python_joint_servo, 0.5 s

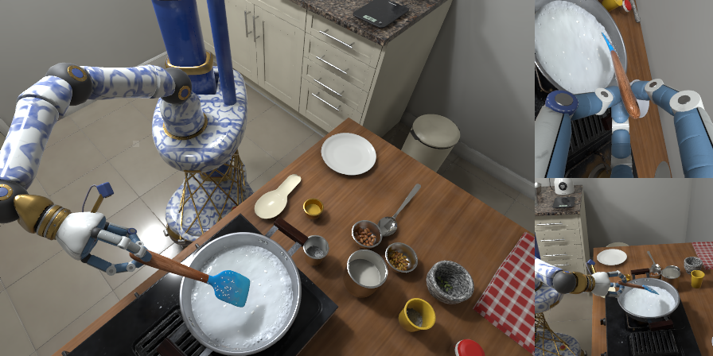R joints 40 52 57 59 20 71 -23, 668 74 366, 21 86 -46, 90 2 44, 5, tips 0 -9 143, 14 8 146, -6 -1 142. Torso joints 477. Camera 902 328 965, -58 -3 -82, -2 100 -2
arm.servo_j([0.699, 0.901, 1.000, 1.034, 0.354, 1.243, -0.401])
arm.gripper.move(0.005)
arm.move_thumb(0.000, -0.009, 0.143)
arm.move_index(0.014, 0.008, 0.146)
arm.move_middle(-0.006, -0.001, 0.142)
torso.move(0.477)

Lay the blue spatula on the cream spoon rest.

arm.servo_j([0.786, 0.980, 1.272, 1.140, 0.106, 1.080, -0.231])
arm.move_thumb(0.000, 0.004, 0.135)
arm.move_index(-0.011, -0.008, 0.129)
arm.move_middle(0.013, -0.008, 0.129)
torso.move(0.476)
